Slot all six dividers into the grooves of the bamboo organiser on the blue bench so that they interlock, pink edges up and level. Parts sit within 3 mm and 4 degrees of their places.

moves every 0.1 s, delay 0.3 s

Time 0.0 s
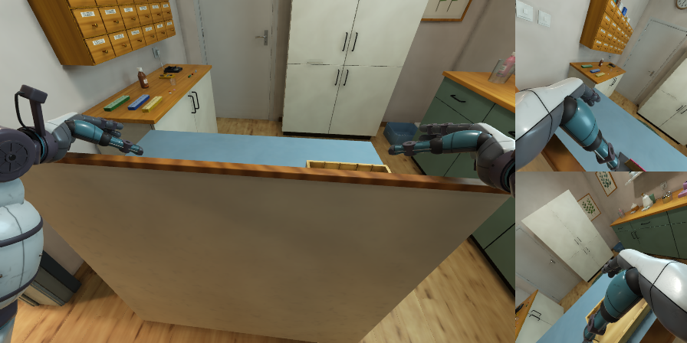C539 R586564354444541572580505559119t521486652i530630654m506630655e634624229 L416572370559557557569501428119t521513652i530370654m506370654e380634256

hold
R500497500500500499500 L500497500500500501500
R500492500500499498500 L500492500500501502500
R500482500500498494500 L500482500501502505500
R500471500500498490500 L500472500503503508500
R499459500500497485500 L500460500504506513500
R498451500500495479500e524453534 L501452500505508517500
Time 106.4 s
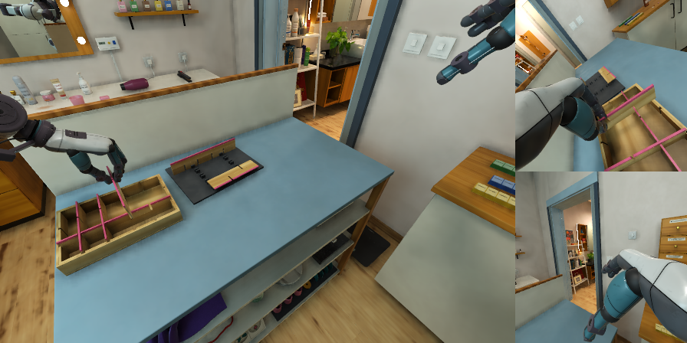C539 R586518354470569565557458571119t521486652i530630654m506630655e652579258 L395603370505600507418508443000t522452653i529433654m506434655e330538250

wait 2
L500501500500501501500
L500503500499502502500
L501505501498502502500
L501506502498501502500t500485495i500511496m500508495
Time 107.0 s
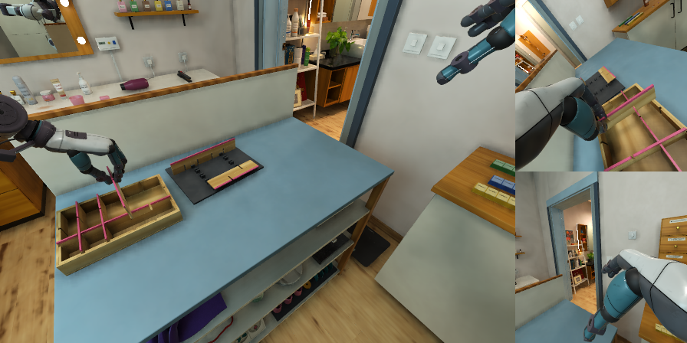C539 R586518354470569565557458571119t521486652i530630654m506630655e652579258 L395603370505600507418508443000t522452653i529433654m506434655e330538250

L501506501498501503500
L501505501499502503500
L500505501499502502500
L500505500
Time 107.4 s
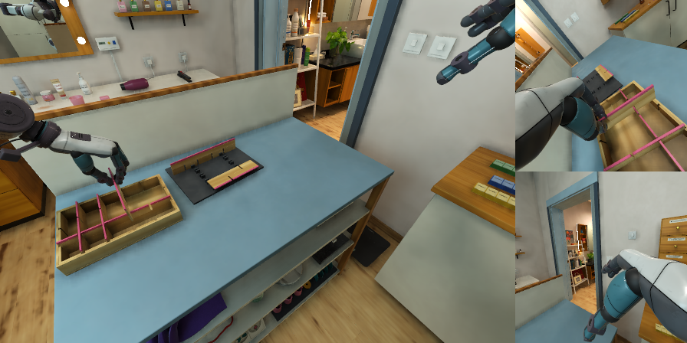C539 R586518354470569565557458571119t521486652i530630654m506630655e652578258 L395606370501600505417504445000t522452653i530433654m505434654e330537252

L500505500
L500506500
L500506500
L500506500
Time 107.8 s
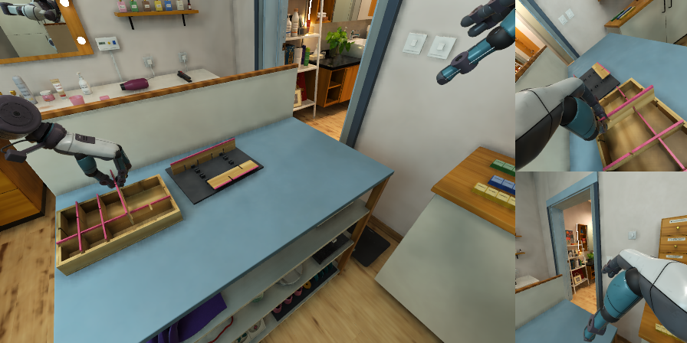C539 R586518354470569565557458571119t521486652i530630654m506630655e652578258 L396608370499600503415501447000t522452653i530433654m505434654e331536255

L500505500
L500505500501500501500
L501505500
L500504499
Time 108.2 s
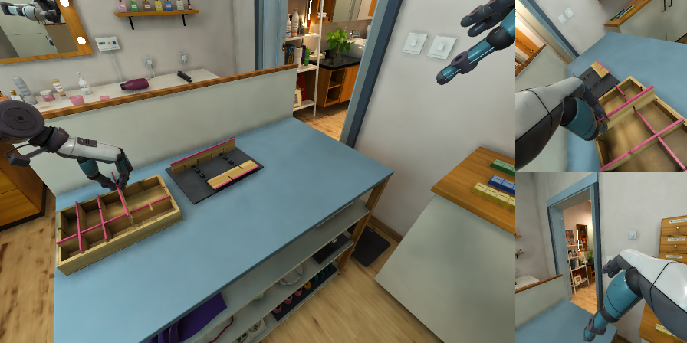C539 R586518354470569565557458571119t521486652i530630654m506630655e652579258 L396611370499600503415501447000t522452653i530433654m505434654e331537255

hold
L500501500
L501501500
L502502500
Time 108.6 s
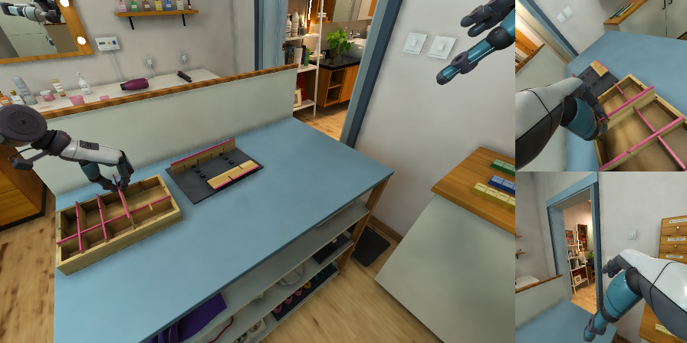C539 R586518354470569565557458571119t521486652i530630654m506630655e652579258 L396612370498600504415501447000t522452653i530433654m505434654e331537255

L501502498
L501502497
L502502497
L501502498499500499500
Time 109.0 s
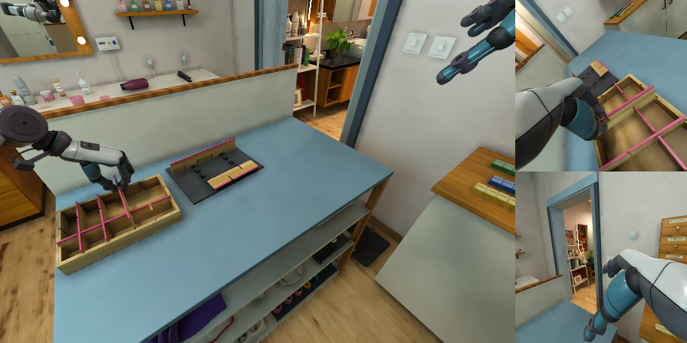C539 R586518354470569565557458571119t521486652i530630654m506630655e652579258 L396613371498600504415501447000t521452653i530433654m505434654e331537255

L500503498499499499500
L500503499499500499500
L502503500499501499500
L502503501
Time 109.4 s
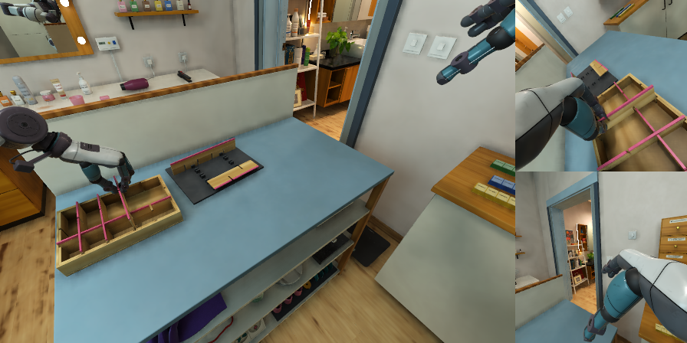C539 R586518354470569565557458571119t521486652i530630654m506630655e652579258 L396614370499600504416501447000t521452653i530433654m505434654e331537255

L500503501499500500500
L498503501
L498504501499500499500
hold
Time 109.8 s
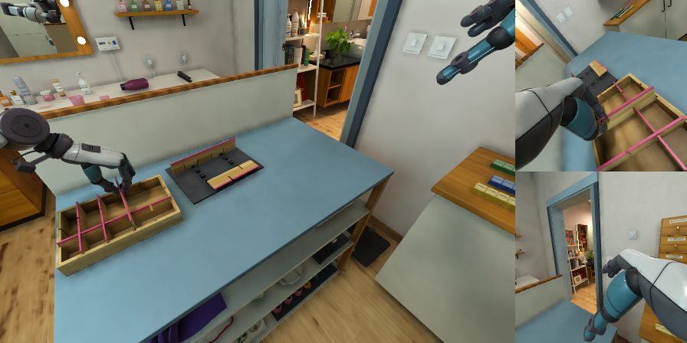C539 R586518354470569565557458571119t521486652i530630654m506630655e652579258 L396615370500600503415501447000t521452653i530433654m505435654e331537256

Lm501506497
L500501500
hold
L499501501
hold
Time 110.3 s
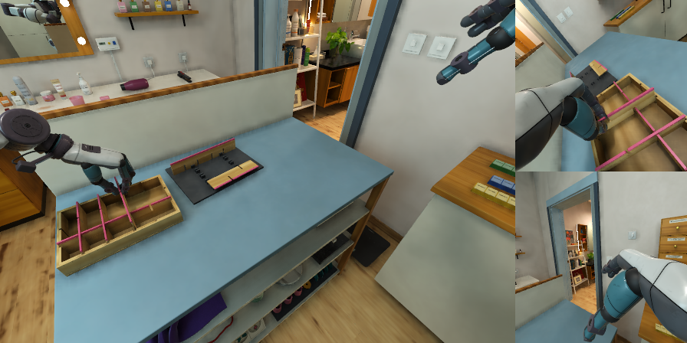C539 R586518354470569565557458571119t521486652i530630654m506630655e652579258 L396615370500600502415501447000t522453653i530433654m505435653e332537257

hold
L500501500
L500500500
L499498500
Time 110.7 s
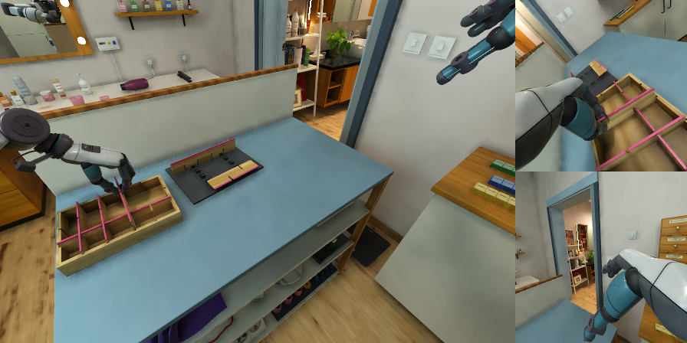C539 R586518354470569565557458571119t521486652i530630654m506630655e652579258 L396615370500600502415501447000t522453653i530433654m506435653e332537256

L500497500
L500496500
L500496500
hold
hold
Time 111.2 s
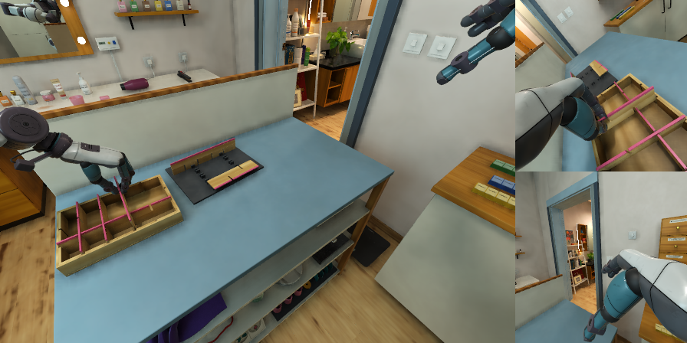C539 R586518354470569565557458571119t521486652i530630654m506630655e652579258 L396614370500600502415501447000t522453653i530433654m506434654e332537256

hold
L500498500
L500496499
L500493499
L500490500
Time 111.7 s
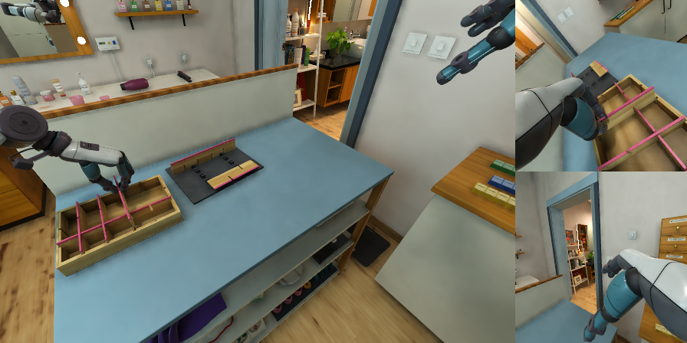C539 R586518354470569565557458571119t521486652i530630654m506630655e652579258 L396613370500600502415501447000t522453653i530433654m506434654e332537256

L500488500
L500488500499500499500
L500491500498501498500
L500494500497501497500
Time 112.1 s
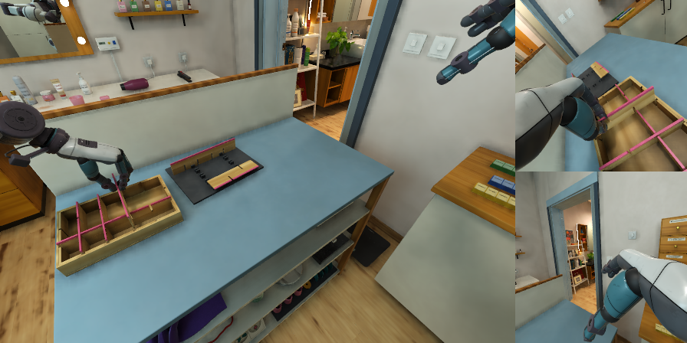C539 R586518354470569565557458571119t521486652i530630654m506630655e652579258 L396610370500600502415501447000t522453653i530433654m506434654e331537255

L500497500497501498500
L500499500498500499500
hold
L500499500
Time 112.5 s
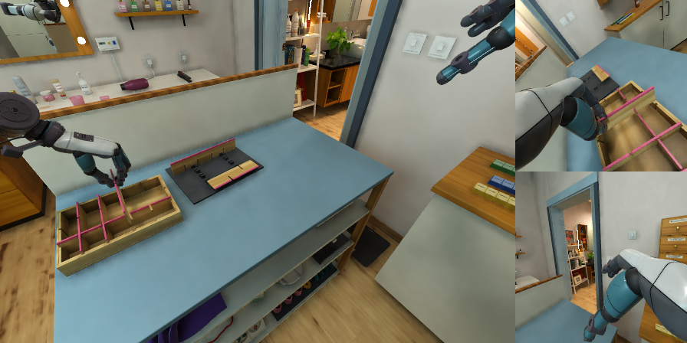C539 R586518354470569565557458571119t521486652i530630654m506630655e652579258 L396606370503600499415502448000t522453653i530433654m506434654e331536256

L500499500
hold
hold
L500501500t501484494i499512495m501506498
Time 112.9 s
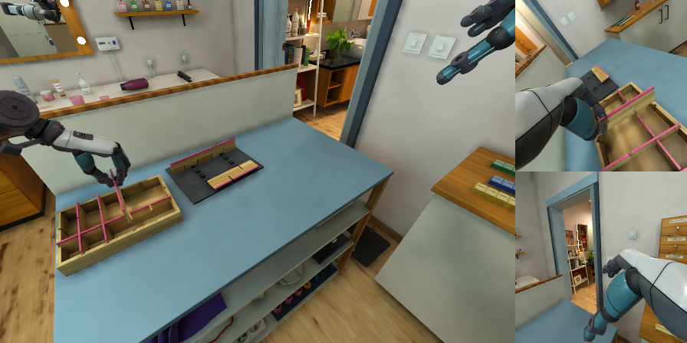C539 R586518354470569565557458571119t521486652i530630654m506630655e652579258 L396606370504600497415502448000t522453653i530433654m506434654e332536256

L501503500502500500500
L501505500
L500505500
L500505500501500500500
L500506500
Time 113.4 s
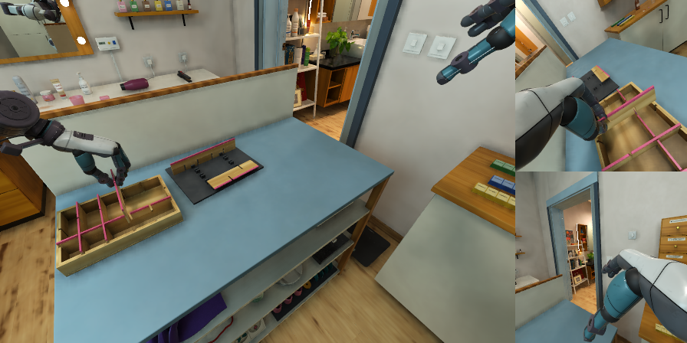C539 R586518354470569565557458571119t521486652i530630654m506630655e652579258 L396606370504600498415503448000t522452653i529433654m506434654e332536256

L500506500
L500506500
L500506500
L500505500
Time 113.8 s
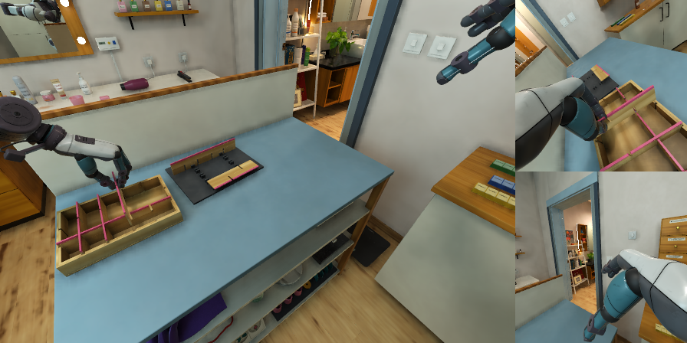C539 R586518354470569565557458571119t521486652i530630654m506630655e652579258 L396609370504600500415503448000t522453653i529433654m506434654e331537256

L501504500
L500503500
L499502499501501500500
L500501499
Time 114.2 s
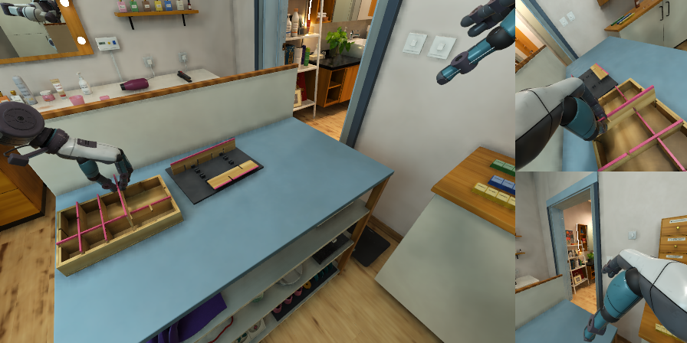C539 R586518354470569565557458571119t521486652i530630654m506630655e652579258 L396611370504600500415503448000t522453653i529433654m506434654e332537256

L501501500501499501500
L501502500500499501500
L501502499
L501501499
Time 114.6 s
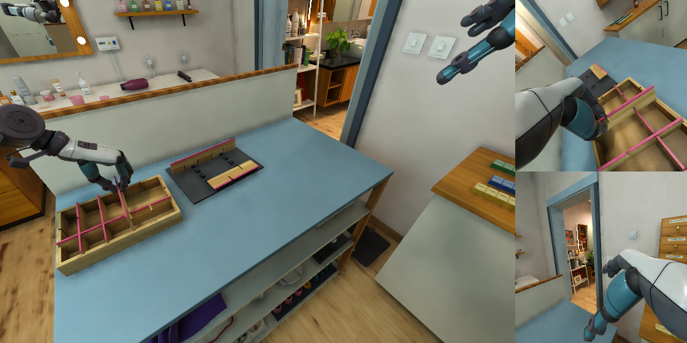C539 R586518354470569565557458571119t521486652i530630654m506630655e652579258 L396613370504600501414504448000t522453653i529433654m506434654e331538256

L501502499499501499500
L500502499499500499500
L499502499499499499500
L499502500499500499500
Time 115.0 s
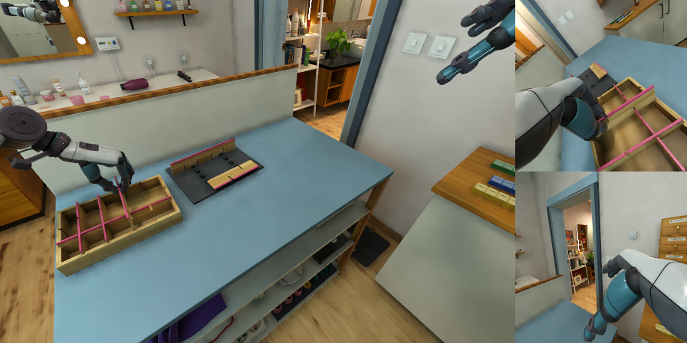C539 R586518354470569565557458571119t521486652i530630654m506630655e652578258 L397613369503600501415503448000t522453653i529433654m506434654e331538256

L501502502499501499500
L501503502
L499503501499500500500
L498503501
